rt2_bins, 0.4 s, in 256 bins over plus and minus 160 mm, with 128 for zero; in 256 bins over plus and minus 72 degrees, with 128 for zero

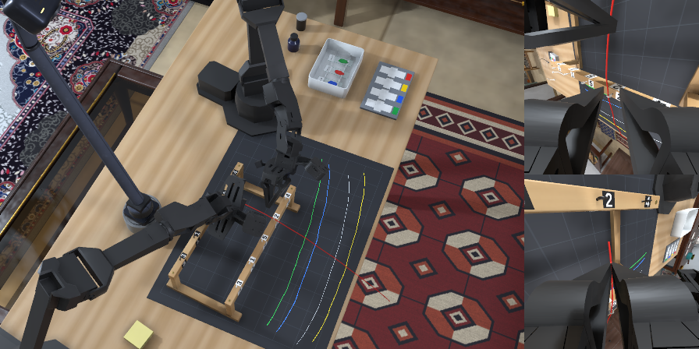R 233 120 121, 6 63 -77, -8 78 63, 0. L 295 152 137, 14 -61 -78, -7 78 -62, 18. Camera 648 -474 1469, -27 44 -86, 85 52 0

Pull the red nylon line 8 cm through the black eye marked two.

0 111 126 126 126 130 129 255 127 128 128 129 128 128 185
